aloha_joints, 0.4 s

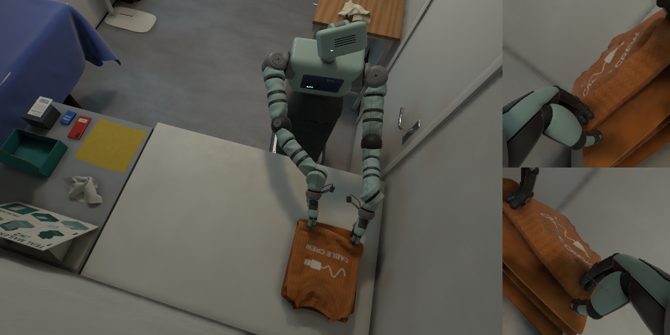R joints 92 8 -46 38 31 -65 73, 777 26 87, 35 0 -94, 94 -1 35, 22, tips 12 22 104, 18 57 105, 4 57 105. L joints 76 19 3 46 34 -60 13, 815 207 79, 32 -5 -95, -94 13 -33, 19, tips 13 -23 105, 17 -55 105, 4 -55 105. Torso joints 157. Base. Camera 1127 -180 1315, -41 -6 -91, -17 99 1
[1.322, 0.329, 0.058, 0.799, 0.587, -1.045, 0.235, 0.23, 0.013, -0.023, 0.105, 0.017, -0.055, 0.105, 0.004, -0.055, 0.105, 1.602, 0.137, -0.801, 0.657, 0.544, -1.130, 1.278, 0.28, 0.012, 0.022, 0.104, 0.018, 0.057, 0.105, 0.004, 0.057, 0.105, 0.157, 0.000, 0.000, 0.000]

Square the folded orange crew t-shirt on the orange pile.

[1.373, 0.333, 0.048, 0.689, 0.583, -0.976, 0.197, 0.23, 0.013, -0.024, 0.104, 0.017, -0.055, 0.106, 0.003, -0.055, 0.106, 1.624, 0.111, -0.815, 0.563, 0.524, -1.046, 1.258, 0.28, 0.012, 0.022, 0.105, 0.018, 0.057, 0.105, 0.004, 0.057, 0.105, 0.157, 0.000, 0.000, 0.000]
